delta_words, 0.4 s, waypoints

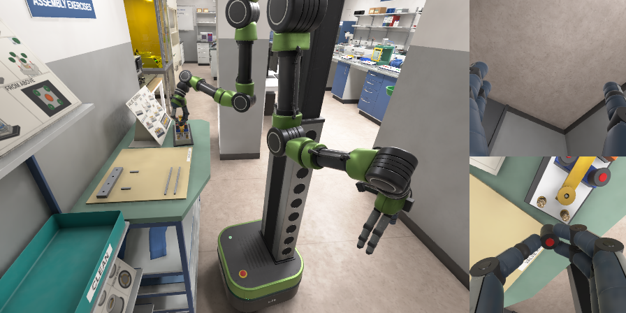R -300 493 1230, -1 100 0, 66 1 75, 12, tips 0 -15 145, 12 14 147, -12 13 146. L 399 480 428, 6 100 -4, 81 -2 59, 126, tips 0 75 145, 12 -74 147, -12 -74 147. Base. Camera 649, 1 51 86, 100 -2 0

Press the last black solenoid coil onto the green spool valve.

R left 12 down 9 away 145 tipaway 1 cw 4 close 12t500511495i500489496m500490496 L right 0 tipaway 0 B500500500
